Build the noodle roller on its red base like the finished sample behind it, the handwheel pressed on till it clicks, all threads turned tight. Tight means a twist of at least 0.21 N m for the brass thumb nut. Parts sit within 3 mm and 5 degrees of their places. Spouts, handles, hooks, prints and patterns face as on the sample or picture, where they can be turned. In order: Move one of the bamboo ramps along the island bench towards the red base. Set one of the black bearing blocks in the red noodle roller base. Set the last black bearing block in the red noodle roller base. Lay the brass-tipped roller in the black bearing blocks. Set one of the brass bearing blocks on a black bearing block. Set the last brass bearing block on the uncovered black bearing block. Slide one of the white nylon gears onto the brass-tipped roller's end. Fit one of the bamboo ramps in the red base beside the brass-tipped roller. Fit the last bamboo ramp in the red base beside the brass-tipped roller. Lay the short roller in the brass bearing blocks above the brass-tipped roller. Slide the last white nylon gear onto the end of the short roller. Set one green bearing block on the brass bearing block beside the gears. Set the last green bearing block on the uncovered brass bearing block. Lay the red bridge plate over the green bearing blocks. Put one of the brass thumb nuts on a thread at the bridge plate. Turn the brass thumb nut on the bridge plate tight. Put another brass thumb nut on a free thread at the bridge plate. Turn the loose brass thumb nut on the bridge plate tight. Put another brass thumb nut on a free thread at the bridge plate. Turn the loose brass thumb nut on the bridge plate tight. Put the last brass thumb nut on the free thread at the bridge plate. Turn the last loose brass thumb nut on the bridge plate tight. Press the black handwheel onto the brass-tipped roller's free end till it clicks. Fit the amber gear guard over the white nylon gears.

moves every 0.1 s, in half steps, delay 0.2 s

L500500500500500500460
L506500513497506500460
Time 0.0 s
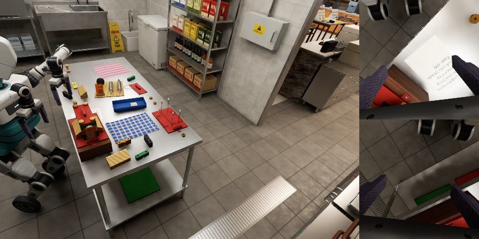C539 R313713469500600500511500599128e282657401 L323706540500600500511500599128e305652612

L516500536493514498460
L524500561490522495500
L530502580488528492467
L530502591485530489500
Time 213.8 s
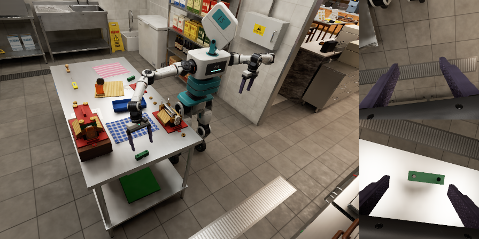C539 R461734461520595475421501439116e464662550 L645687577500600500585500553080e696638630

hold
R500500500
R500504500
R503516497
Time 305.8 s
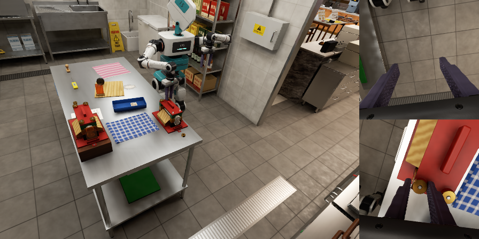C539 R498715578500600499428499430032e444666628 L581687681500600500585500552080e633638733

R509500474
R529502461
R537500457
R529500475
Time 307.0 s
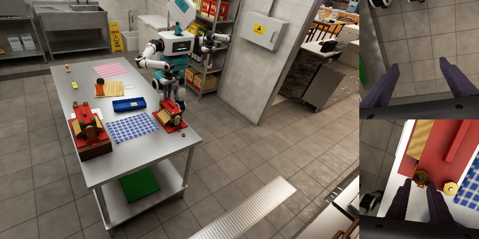C539 R497715579500600499428499431031e442666628 L581687681500600500585500552080e633638733

R519500486
R512500492498502501469
R504500499500500500500
hold
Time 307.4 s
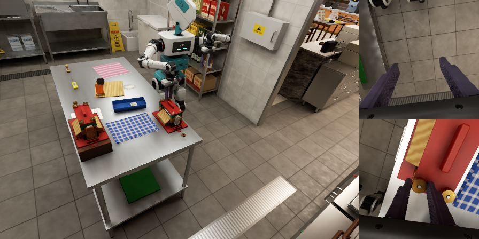C539 R500716576500600500427500431031e448666627 L581687681500600500585500552080e633638733

hold
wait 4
R501500502500544500500
R501500502500590500500
R501500502500606500500
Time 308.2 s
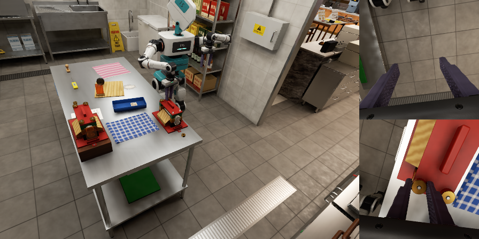C539 R500716575500600500425500434029e448666627 L581687681500600500585500552080e633638733

R500500500500482500500
hold
hold
hold
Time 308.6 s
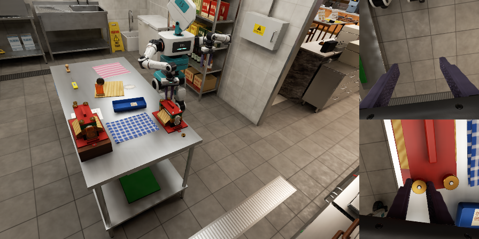C539 R500716576500600500412500453029e448666627 L581687681500600500585500552080e633638733

hold
R502500499500536500500
R502500499500572500500
R500500500500584500500
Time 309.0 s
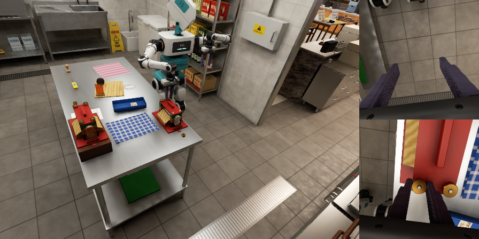C539 R500716576500600500412500453028e448666627 L581687681500600500585500552080e633638733

R500500500500580500500
R500500500500552500500
R500500500500522500500
hold
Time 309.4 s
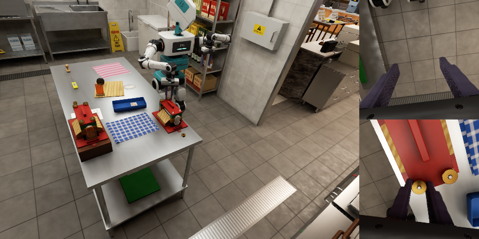C539 R500716576500600500400500507028e449667627 L581687681500600500585500552080e633638733

hold
R500500500500542500500
R500500500500578500500
R500500500500590500500
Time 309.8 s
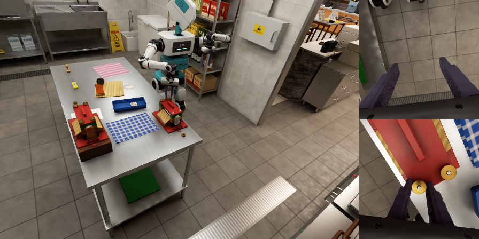C539 R500716576500600500401500514028e449667627 L581687681500600500585500552080e633638733

R500500500500586500500
R500500500500554500500
hold
R500500500500502500500
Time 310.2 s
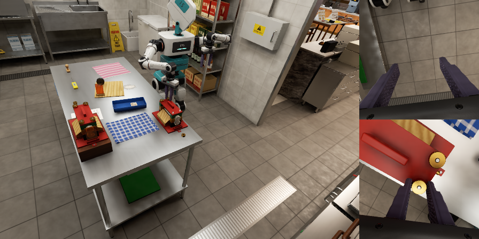C539 R500716575500600500427500568029e449668627 L581687681500600500585500552080e633638733

hold
hold
R501500502500498500512
hold
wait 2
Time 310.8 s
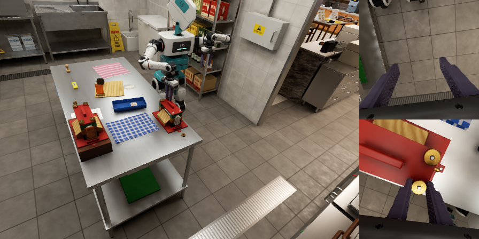C539 R500716575500600500430500571028e449668627 L581687681500600500585500552080e633638733

hold
R499500498
hold
hold
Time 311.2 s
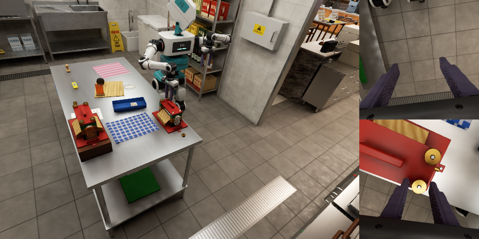C539 R500716576500600500429500570040e449668627 L581687681500600500585500552080e633638733

hold
R500478500
R500456500500498500518e500466497
R499450493500482500500
R497456484498464501500
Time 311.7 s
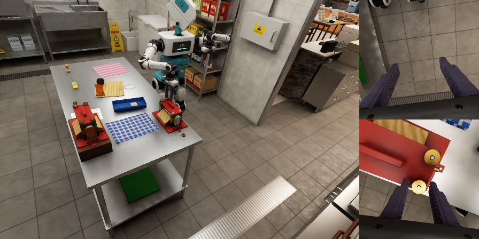C539 R500714575500600500429500570040e449667627 L581687681500600500585500552080e633638733

R498472480500450500500e516466497 Le499500498
R497484476500446500500
R494494476500444500500
R496502474498444501500
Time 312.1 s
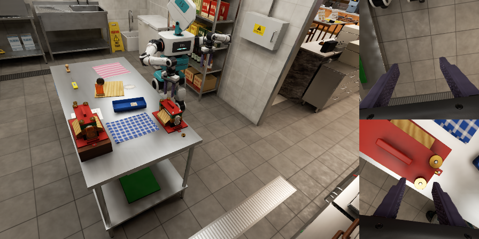C539 R500704572500600500411500547058e452658626 L581687681500600500585500552080e633638733

R496508474498446501500
R497512479500448500500
R497512481500456500500
R498508486498468501500
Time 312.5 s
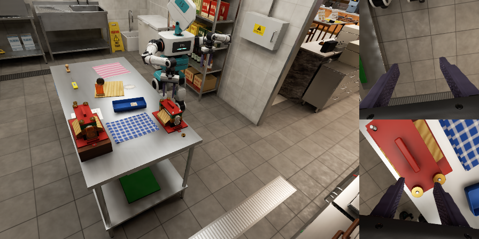C539 R499705567500600500400500506058e457656625 L581687681500600500585500552080e633638733

R499504493498482501500
hold
hold
B501500500
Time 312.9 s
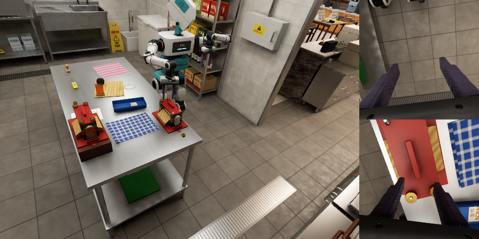C539 R499707564499600500401499486058e458656625 L581687681500600500585500552080e633638733

B507500500
B518500500
B532500500
B543500500
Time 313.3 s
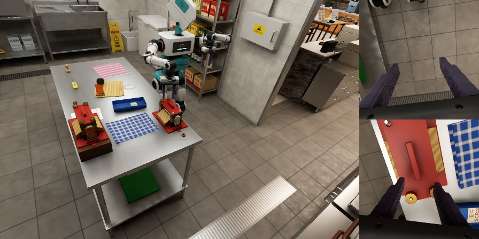C539 R500706562499600499401499486058e460656622 L583687678500600500585500552080e635638730

B552500500
B558500500
B561500500
B561500501
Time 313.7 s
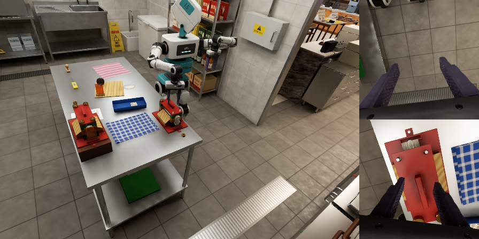C539 R511706542499600499401499486058e471656603 L594687659500600500585500552080e646638711

B558500501
B552500500
B544500500
R498498501 B533500500
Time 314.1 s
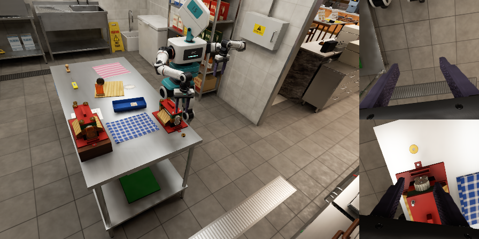C539 R525707520499600500401499486058e485656581 L608688637500600500585500552080e659638689

B521500500
hold
hold
hold
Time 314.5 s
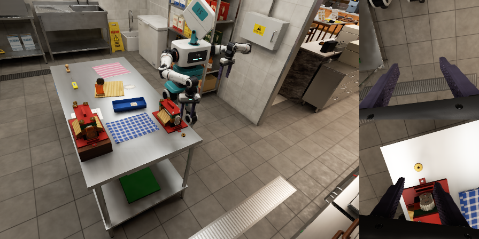C539 R531707511499600500401499486058e490656572 L614688627499600501585500552080e664638680

hold
hold
hold
hold
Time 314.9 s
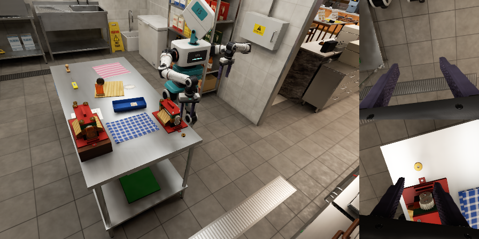C539 R530707512499600499401499486058e490656573 L613687628500600500585500552080e664638680

R502524499
R502552496
R502576496502500499500
R502590496
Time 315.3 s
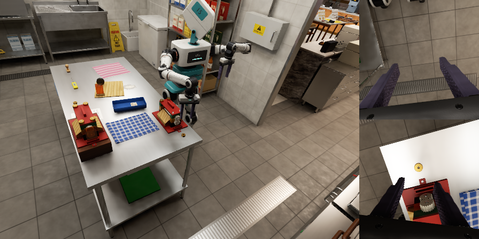C539 R530712511499600499401499486058e490659573 L613687628500600500585500552080e664638680

R500596497
R502594499
R500578500
R500556500
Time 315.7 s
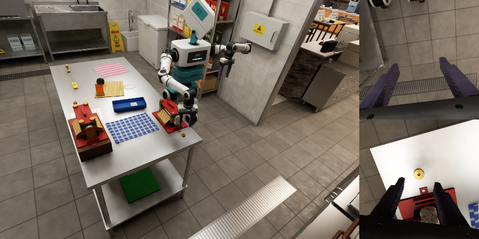C539 R531733511500600500401500486058e490668573 L613687628500600500585500552080e664638680

R500528500
R502508499
R500500500
hold
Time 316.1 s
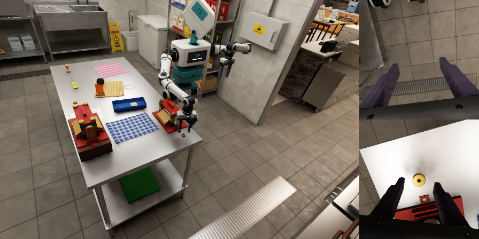C539 R531740511500600500401500486058e490671574 L613687628500600500585500552080e664638680

R500504500
R500520500
R501538502
R501542502
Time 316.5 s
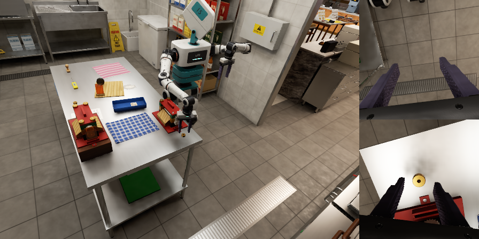C539 R531742511500600500401500486058e490672574 L613687628500600500585500552080e664638680

R500536500
R500520500
R500506500
hold
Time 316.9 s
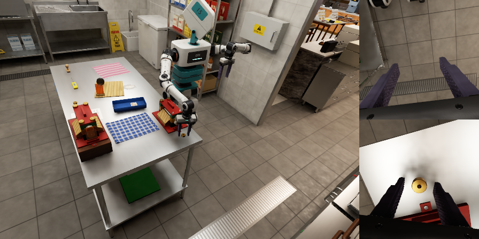C539 R531750511500600500401500486058e491675574 L613687628500600500585500552080e664638680

R499500498499500498460
R500500500499500498460
R500500500500500500460
hold
R500498500500500500460
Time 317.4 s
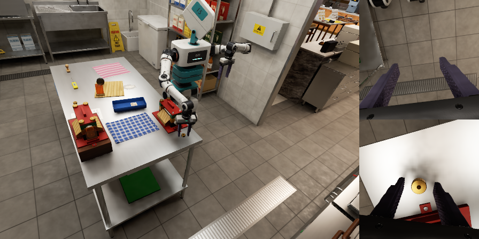C539 R531750511500600499401500486056e491675574 L613687628500600500585500552080e664638680

R500498500500500500471
hold
hold
hold
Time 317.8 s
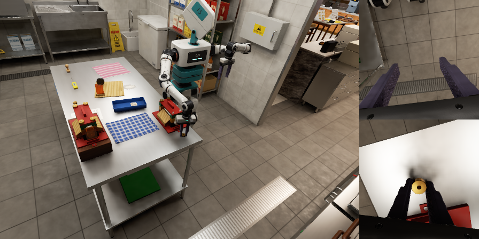C539 R531750511500600500401500486027e491675574 L613687628500600500585500552080e664638680

hold
R498472501500498500500
R494444505500492500500
R483420515500480500500
R474406522500470500500
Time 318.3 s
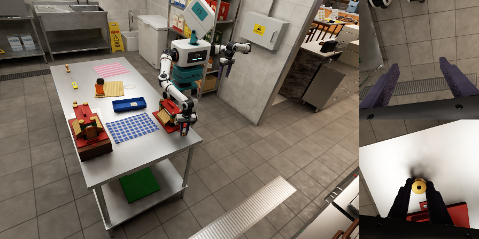C539 R530744511500600499401500483027e488673574 L613687628500600500585500552080e664638680

R470400526503462500500
R468402531503456500500
R464406535501450502500
R458412537501446502500
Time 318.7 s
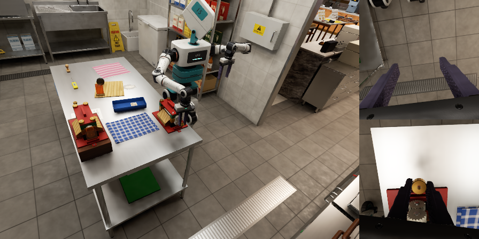C539 R524722517500600499410500457027e476665575 L613687628500600500585500552080e664638680

R453428541503440500500
R452446542503436500500
R450474544501436502500
R452496542501438502500
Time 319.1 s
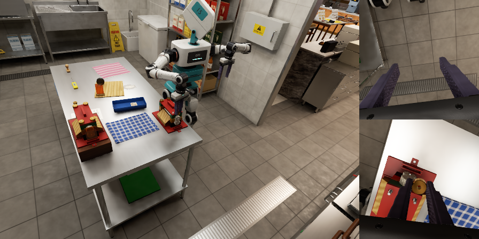C539 R514706525500600499438499422027e464660578 L613687628500600500585500552080e664638680

R461508534503448500500
R473512527503462500500
R485508513500480500500
hold
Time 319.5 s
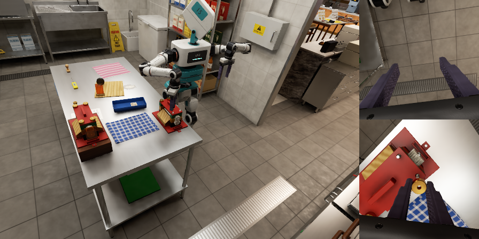C539 R505707533500600499473499404027e453660583 L613687628500600500585500552080e664638680

R500500500
hold
R503500500
R512502495501500502500
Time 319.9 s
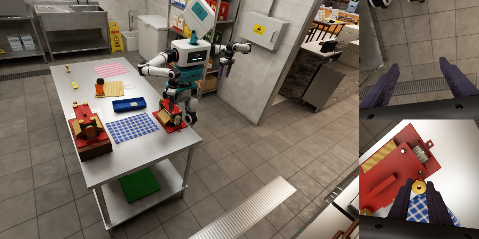C539 R505707533500600499475499403027e453660584 L613687628500600500585500552080e664638680

R520504493
R520510493
R514514495500500500500
hold
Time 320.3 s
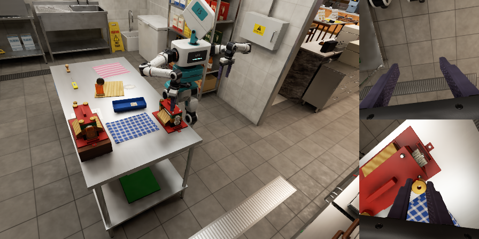C539 R508708532499600500476500403027e456661582 L613687628500600500585500552080e664638680

R502502499
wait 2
R500500500
R500504500
R500508500
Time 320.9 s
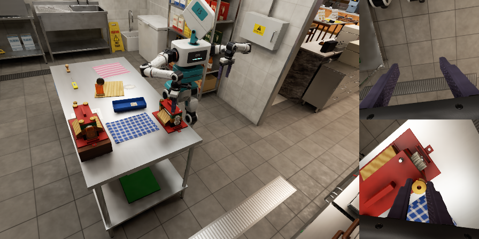C539 R509710532499600500476500403027e457661582 L613687628500600500585500552080e664638680

R500510500500500497500
R500510500
R498508501
R500510500
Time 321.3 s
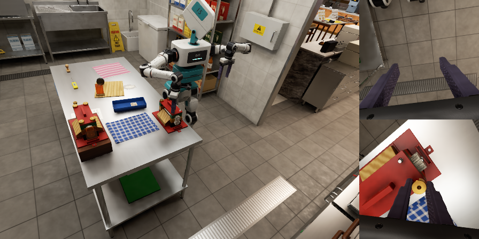C539 R509712532500600500476500403027e456662582 L613687628500600500585500552080e664638680

R500510500
R500510500
R500506500
hold
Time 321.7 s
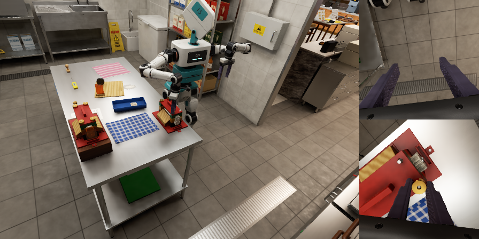C539 R509714532500600500476500403028e455663582 L613687628500600500585500552080e664638680

hold
R500502500500548500508
R500502500500598500500
R500502500501614502500
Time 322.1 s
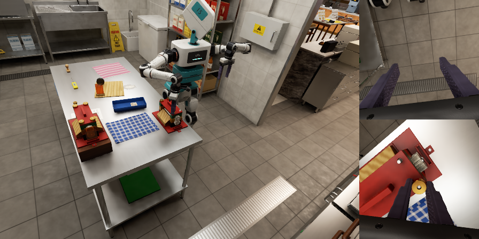C539 R509714532500600500462500408027e455663582 L613687628500600500585500552080e664638680

R500502500501616502500
R501502502500618500500
R501502502500616500510
R501502502500616500504e502498499
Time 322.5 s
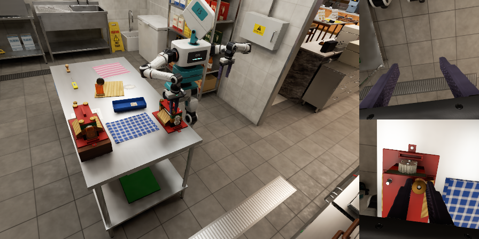C539 R509714532500600500404500471028e456663582 L613687628500600500585500552080e664638680

R502500499498608501500
R500500500500568500500
R500500500500524500500
R499500498
